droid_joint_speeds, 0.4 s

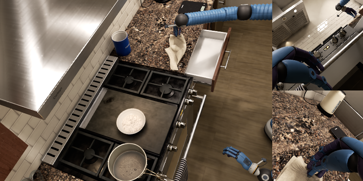R joints 66 53 -41 62 22 -111 103, 795 -805 979, 10 -7 -99, -42 -91 2, 0, tips 13 33 144, 23 43 142, 6 45 143, -11 42 138. L joints 56 32 -74 62 4 39 57, 904 92 737, 38 -73 -56, -27 50 -83, 37, tips 15 -16 145, 23 -67 142, 6 -67 142, -11 -68 137. Torso joints 367. Camera 1418 565 2310, -9 -61 -79, -92 36 -17

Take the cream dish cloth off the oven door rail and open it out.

[0.14, -0.02, -0.07, 0.02, 0.01, -0.11, -0.02, 1.00, 0.000, 0.000, 0.000, 0.000, 0.000, 0.000, 0.000, 0.000, 0.000, 0.000, 0.000, 0.000, 0.00, 0.00, 0.00, 0.01, 0.00, 0.00, 0.00, 0.69, 0.000, 0.000, 0.000, 0.000, 0.000, 0.000, 0.000, 0.000, 0.000, 0.000, 0.000, 0.000, -0.001]
